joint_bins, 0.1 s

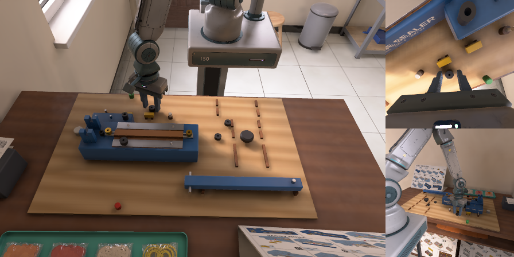R joints 25 36 -15 125 25 21 -38, 378 -250 29, 0 0 -100, -39 -92 0, 36. Torso joints 531. Base. Camera 978 -125 646, -63 2 -77, 0 100 3

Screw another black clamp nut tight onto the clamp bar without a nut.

128 128 128 128 128 128 128 25 128 128 128 128
